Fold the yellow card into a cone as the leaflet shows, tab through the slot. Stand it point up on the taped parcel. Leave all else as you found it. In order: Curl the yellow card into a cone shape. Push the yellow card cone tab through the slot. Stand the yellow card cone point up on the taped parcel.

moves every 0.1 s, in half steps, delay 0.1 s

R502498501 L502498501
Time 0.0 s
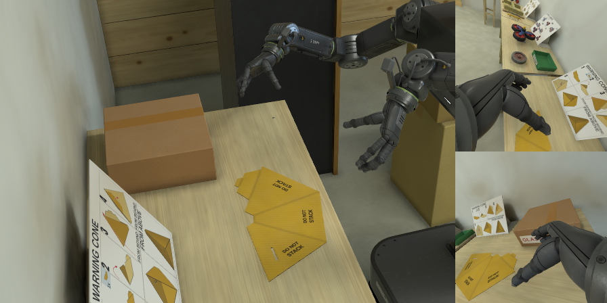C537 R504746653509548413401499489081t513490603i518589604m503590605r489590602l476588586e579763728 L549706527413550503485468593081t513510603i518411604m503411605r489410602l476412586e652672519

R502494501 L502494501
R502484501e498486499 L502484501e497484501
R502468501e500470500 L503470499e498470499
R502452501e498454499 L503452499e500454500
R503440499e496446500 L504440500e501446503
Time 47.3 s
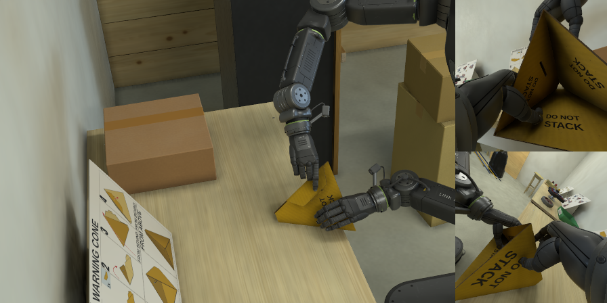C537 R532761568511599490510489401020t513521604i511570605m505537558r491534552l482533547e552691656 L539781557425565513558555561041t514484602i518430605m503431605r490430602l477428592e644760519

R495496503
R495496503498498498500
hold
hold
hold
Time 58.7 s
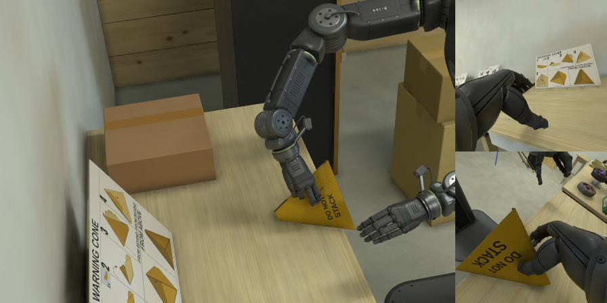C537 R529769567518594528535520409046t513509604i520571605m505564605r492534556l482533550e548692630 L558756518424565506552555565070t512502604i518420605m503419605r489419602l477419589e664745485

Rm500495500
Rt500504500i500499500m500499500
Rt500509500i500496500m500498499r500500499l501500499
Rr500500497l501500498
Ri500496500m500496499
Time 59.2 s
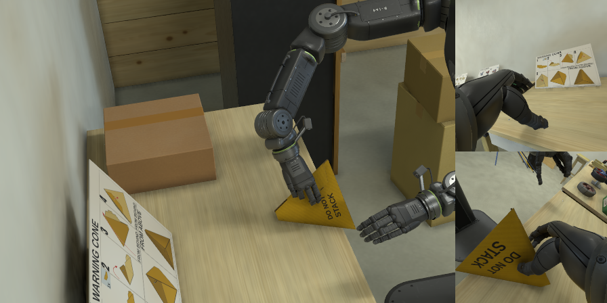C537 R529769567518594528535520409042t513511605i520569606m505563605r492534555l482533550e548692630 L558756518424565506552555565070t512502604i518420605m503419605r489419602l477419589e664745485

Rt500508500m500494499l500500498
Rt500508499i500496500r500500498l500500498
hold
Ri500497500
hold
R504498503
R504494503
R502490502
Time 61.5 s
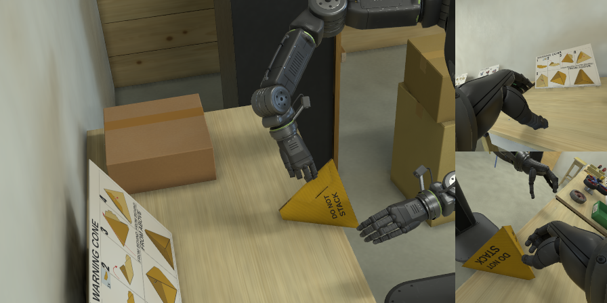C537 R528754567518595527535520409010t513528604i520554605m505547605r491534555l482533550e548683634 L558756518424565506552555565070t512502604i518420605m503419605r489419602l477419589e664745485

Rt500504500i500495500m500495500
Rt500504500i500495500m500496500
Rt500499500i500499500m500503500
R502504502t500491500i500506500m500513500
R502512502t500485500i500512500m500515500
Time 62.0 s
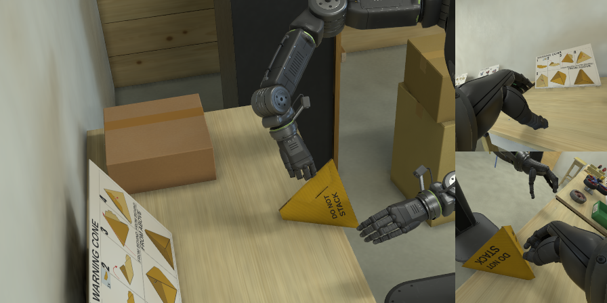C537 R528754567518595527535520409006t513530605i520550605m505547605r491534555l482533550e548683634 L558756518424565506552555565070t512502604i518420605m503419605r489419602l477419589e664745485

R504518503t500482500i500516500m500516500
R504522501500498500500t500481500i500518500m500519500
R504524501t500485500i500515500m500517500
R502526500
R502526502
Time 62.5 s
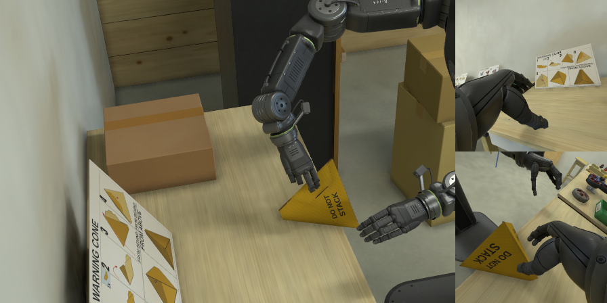C537 R528759567518595528536520409055t513506605i520573606m505573605r491534555l482533550e548687633 L558756518424565506552555565070t512502604i518420605m503419605r489419602l477419589e664745485

R502526502500498500500
R502524502
R504520503
R510520504
R515518505
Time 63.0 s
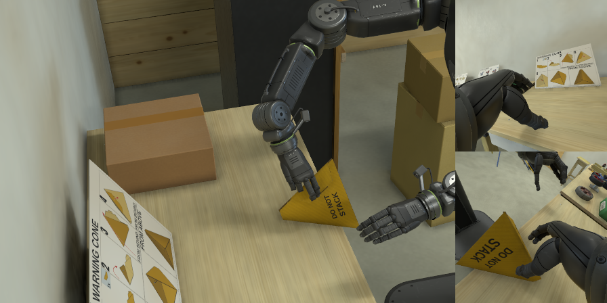C537 R529765567518594528537520409057t513504605i520574606m505574605r491534555l482533550e548690632 L558756518424565506552555565070t512502604i518420605m503419605r489419602l477419589e664745485

R517518505
R517516505e500504502
R515514505e498500498
R511510504e500500500
R508504501
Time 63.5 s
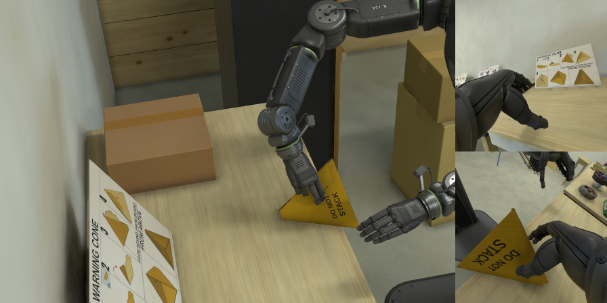C537 R532769568517594528537520409057t513504605i520574606m505574605r491534555l482533550e548691633 L558756518424565506552555565070t512502604i518420605m503419605r489419602l477419589e664745485

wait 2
Rt500501500i500499500m500498500
Rt500504500i500496500m500495500
hold
Rt500504500i500496500m500495500
Rt500504500i500496500m500495500
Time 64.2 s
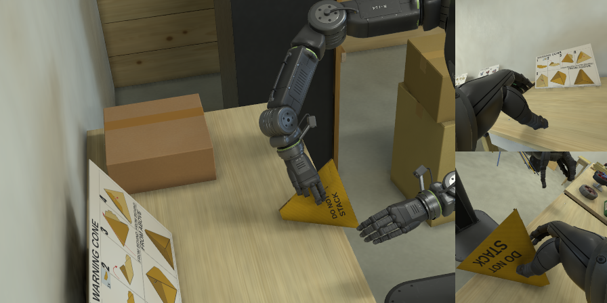C537 R532769568517594528537520409051t513507605i520571606m505570605r491534555l482533550e548691633 L558756518424565506552555565070t512502604i518420605m503419605r489419602l477419589e664745485

Rt500504500i500495500m500495500
Rt500504500m500495500
Rt500504500i500495500m500495500
Rt500499500i500500499m500495500
R504500503i500501500m500495500
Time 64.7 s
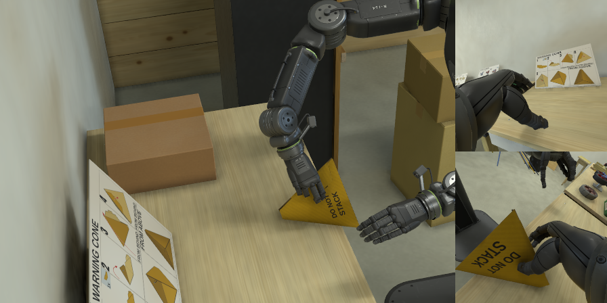C537 R532769568517594528537520409042t513510605i520567606m505562605r491534555l482533550e548691633 L558756518424565506552555565070t512502604i518420605m503419605r489419602l477419589e664745485

Rm500495500
Rt500502499i500499500m500499499
Rt500509499i500496500m500498499r500500499l501500499
Rt501515498i499493499m500497498r500500497l501500498
Rt501515498i499493499m500494498
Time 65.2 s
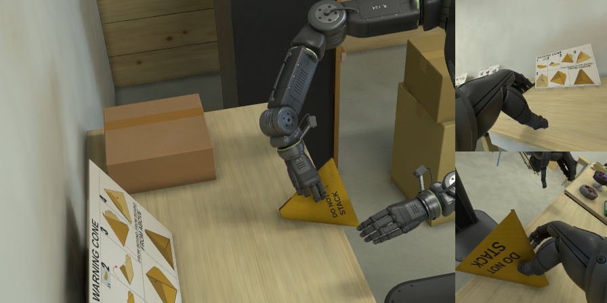C537 R532769568517594528537520409040t513511604i520566605m505560605r491534554l482533549e548691633 L558756518424565506552555565070t512502604i518420605m503419605r489419602l477419589e664745485

Rl501500498
Rt500514498i500493499m500492498r500500498l501500498
Rt500508500i500496500m500494499r500500498
Rt500507500i500497500m500495499r500500498l500500498
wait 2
R502498502
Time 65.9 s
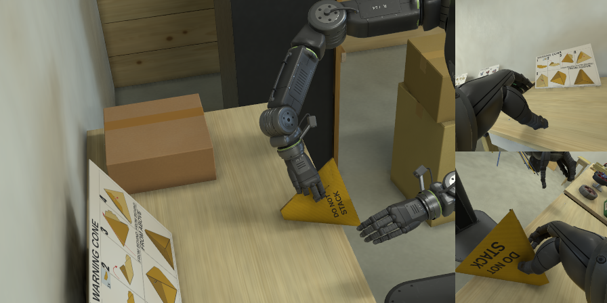C537 R532769568517594528537520409037t513512605i520564605m505559605r492533551l482533546e548691633 L558756518424565506552555565070t512502604i518420605m503419605r489419602l477419589e664745485

R502494502i500498500r500502500l500501500
R502492502
R502490500
R502490500t499510499i500496500m500493499
R500490500t499511498m500492498r500500499l500500499
R498490500t499512498i500495499m499491498r500500498l500501499
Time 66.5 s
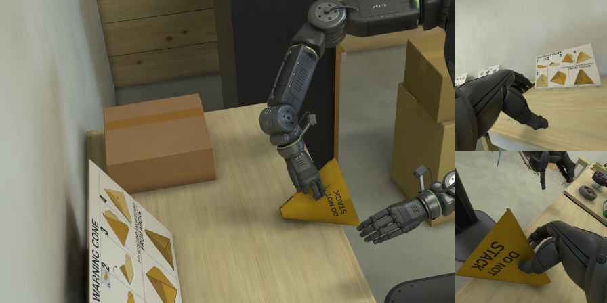C537 R532767568517594528537520409035t513513605i520563605m506559606r492535550l482534546e548690633 L558756518424565506552555565070t512502604i518420605m503419605r489419602l477419589e664745485

R496488499t500514498i500495499m499490497l500501498
R494486499t501515498i500494499m499489497r500501498
R490484500
R484480499
R478478498
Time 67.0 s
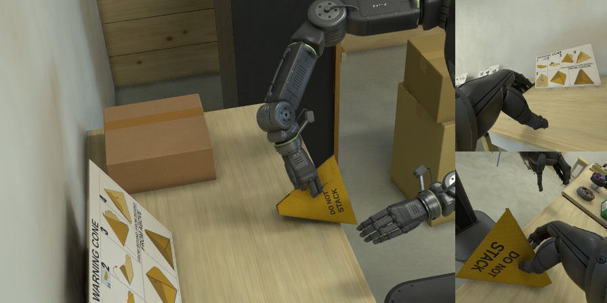C537 R530764567518594528537520409034t513513605i520562605m505559606r492536548l482535544e548689633 L558756518424565506552555565070t512502604i518420605m503419605r489419602l477419589e664745485

R480484497
hold
R498496500
hold
hold
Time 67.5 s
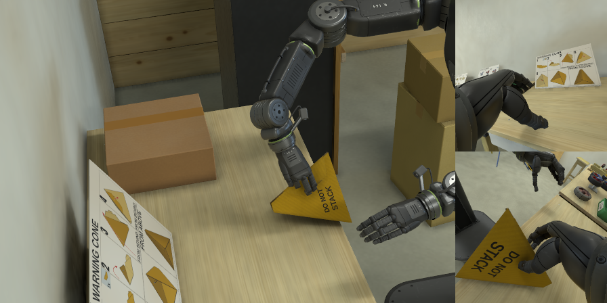C537 R527762567518594528537520409034t513513605i520562605m505559606r492536548l482535544e548689631 L558756518424565506552555565070t512502604i518420605m503419605r489419602l477419589e664745485

R501488504
R499476504
R497462506499500506500
R497456508496498513500e500460524 Le498500500
R498454512492498521500e502452537
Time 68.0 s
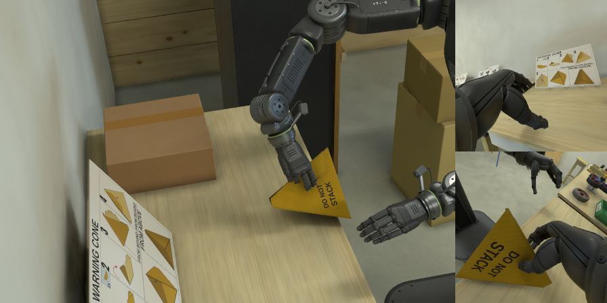C537 R527757567514595527537520409034t513513605i520562605m505559606r492536548l482535544e548685634 L558756518424565506552555565070t512502604i518420605m503419605r489419602l477419589e664745485

R498452514490496525500e505450543
R495450517487498528500
R493450519487496530500i499495499m500489495r500500499l500501499
R490450525486496532500
R487450528486496534500
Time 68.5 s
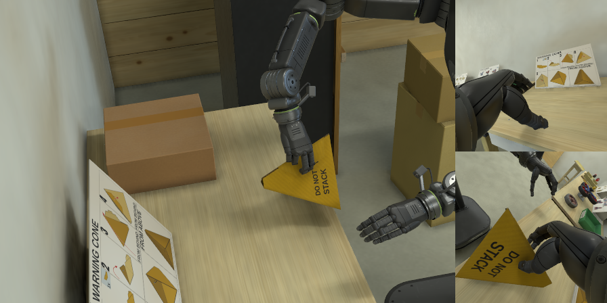C537 R524747571493598519535520408034t513513605i520562605m505558606r492536547l481535543e549674645 L558756518424565506552555565070t512502604i518420605m503419605r489419602l477419589e664744485

R486452532486496536500
R484454536486496536500e524458559
R481456539485496538500t500514497i500497499m500490496
R476458543485496538500t500516497i500496499m500489496
R474462546485496540500
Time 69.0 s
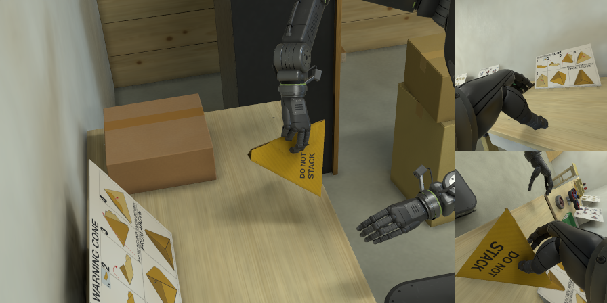C537 R519736578464593507532519407034t513513605i520562605m506559606r492536547l481536543e555666659 L558756518424565506552555565070t512502604i518420605m503419605r489419602l477419589e664745485

R471466550485494540500t499514498i500497500m499490497
R466468553485494542500t500515498i500496500m499489496
R460472556485496542500t500513498i500497500m499490496
R456478557485500542500t500512498
R451482559485502542500
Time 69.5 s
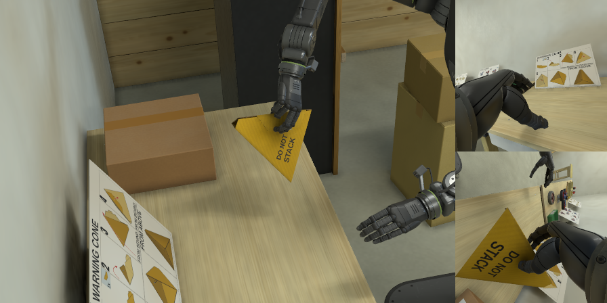C537 R510729589437578495529517406034t513514605i520562605m505559606r492536547l481536543e563666674 L558756518424565506552555565070t512502604i518420605m503419605r489419602l477419589e664745485

R447486558485506542500t500511498m500491496e533538556
R443490559487510542500
R437494560487514542500
R433496559489518543500t500514498m500490496
R427500558491520543500t500515497i499496499
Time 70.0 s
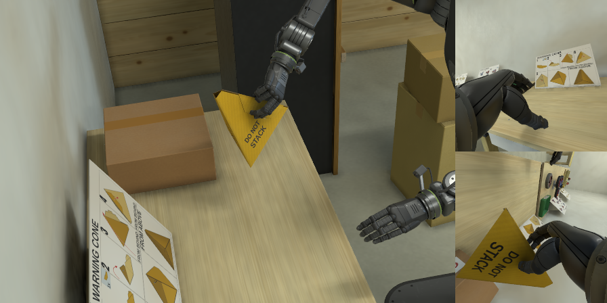C537 R496727602416554494516515402035t513513604i520562605m505559606r492536547l481536543e569676684 L558756518424565506552555565070t512502604i518420605m503419605r489419602l477419589e664745485

R425504558493522541500t500516497m500489496
R421506555493524541500
R419508555495524540500
R416512552497526538500
R415514548498526536500
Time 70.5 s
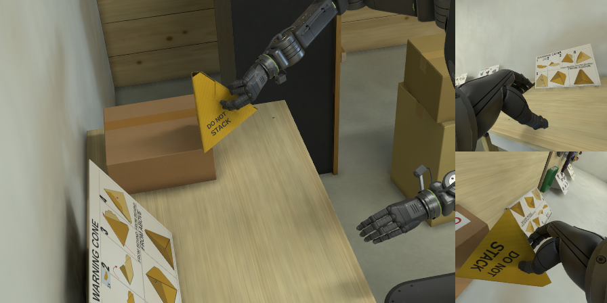C537 R478727614404527507496512401034t513513604i520562605m506559606r492536547l481536543e571696686 L558756518424565506552555565070t512502604i518420605m503419605r489419602l477419589e664745485

R415516544498526532500
R416516542501524531500
R418518539502524523500
R421518535502522514500
R424516529501520508500
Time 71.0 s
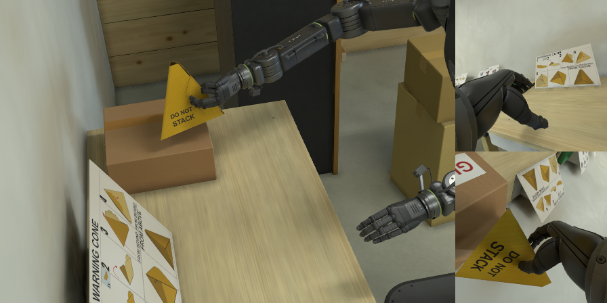C537 R459731624403508524477510403034t513514604i520562605m506559606r492536547l481536543e568712676 L558756518424565506552555565070t512502604i518420605m503419605r489419602l477419589e664745485

R428514526499518504500
R433514523500514502500
R442512518500510500500
R463506512
R483502503
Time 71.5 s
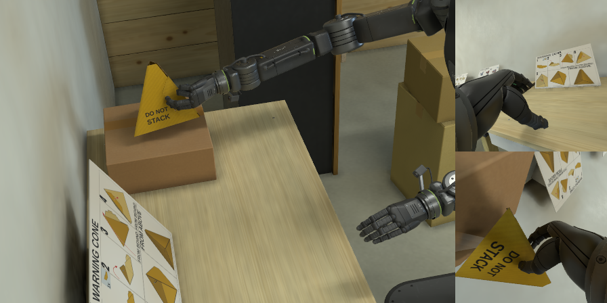C537 R445734630406506533468510406034t513514604i520562605m506559606r492536547l481536543e562715664 L558756518424565506552555565070t512502604i518420605m503419605r489419602l477419589e664745485

hold
Rt500511499i501498500m499490497
hold
Rm499490496
hold
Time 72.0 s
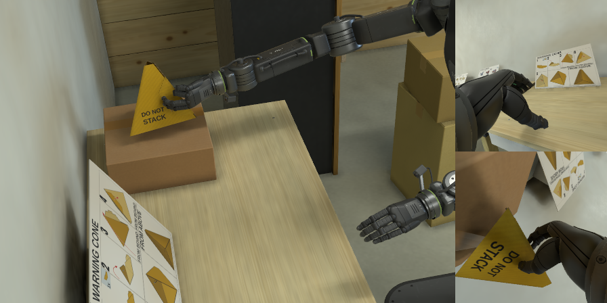C537 R444734630406506533467510406035t513513605i521562605m505558606r492536547l481536543e562715663 L558756518424565506552555565070t512502604i518420605m503419605r489419602l477419589e664745485

hold
R504496499
hold
hold
R502498498
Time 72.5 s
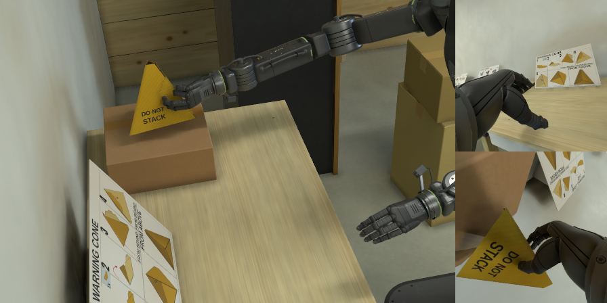C537 R444734630406506533467510406035t513513605i521562605m505558606r492536547l481536543e562715663 L558756518424565506552555565070t512502604i518420605m503419605r489419602l477419589e664745485

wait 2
R494510499500502500500
R486522500500504498500
R484532499500506498500
R488532498
R496528497t500513498i499497500
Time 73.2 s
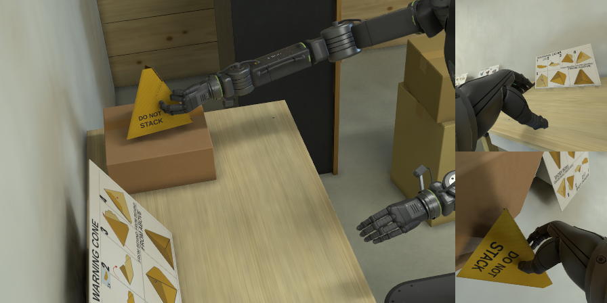C537 R441739630407507536465511407035t513513605i521562605m505558606r492536547l481536543e560718657 L558756518424565506552555565070t512502604i518420605m503419605r489419602l477419589e664745485

R500520498t500512498i499498499
R504514501
R504508501
Ri500498500
hold
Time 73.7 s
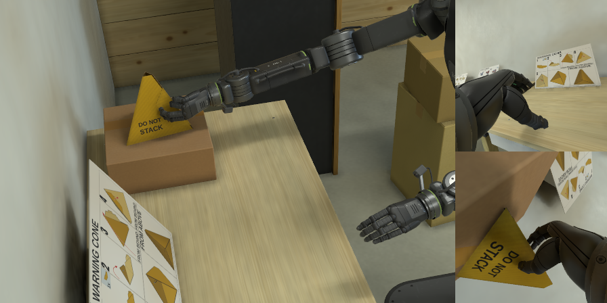C537 R441742629407507536465511407035t513513605i520562605m505558606r492536547l481536543e561721654 L558756518424565506552555565070t512502604i518420605m503419605r489419602l477419589e664745485

hold
R502498500
Rt500509499i500498500m500493497
Rt500503500i500499500m500497499
Rt500499500i500501500m500501500
Rt500499500
Rt500498500i500502500m500503500
Rt500498500i500503500m500503500
Rt500495500i500506500m500507500r500499501l500499501
Rt500491500i500510500m500514500r500499504l501498504
Rt500494500r500499503l500499503
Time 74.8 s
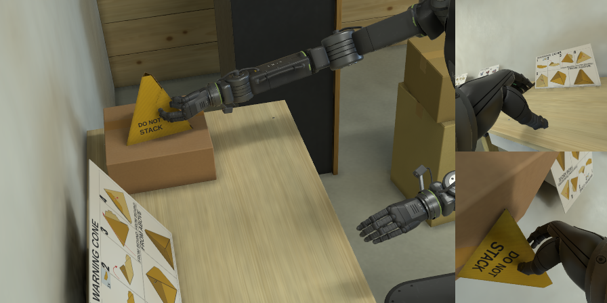C537 R441742629407507536465511407045t513509605i520567605m505564606r492535548l481535543e561721654 L558756518424565506552555565070t512502604i518420605m503419605r489419602l477419589e664745485

Rt500497500r500499506l501499504
R504498499m500502500l500500503
R515496494r500499504
R530494489
R552488483l500500501
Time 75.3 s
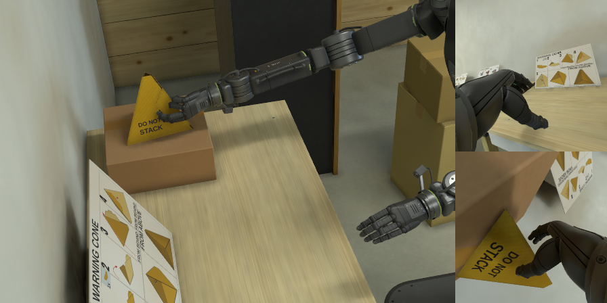C537 R442742629407507536465511407058t513504605i520574605m505574606r492534554l482534548e562721656 L558756518424565506552555565070t512502604i518420605m503419605r489419602l477419589e664745485

R569482475m500500499r500500501l501499502
R587476468
R596474464500500498500e535490567
R600472460e534490561
R600470462e532490552
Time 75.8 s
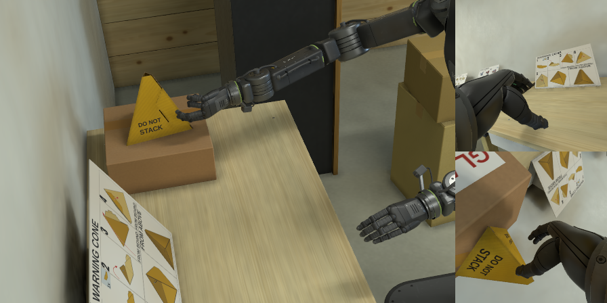C537 R459738623407508536464511407057t513504605i520574605m505574605r492534556l482533550e569720671 L558756518424565506552555565070t512502604i518420605m503419605r489419602l477419589e664744485

R596472464e528496539
R583476468e523498530
R557484477
hold
hold
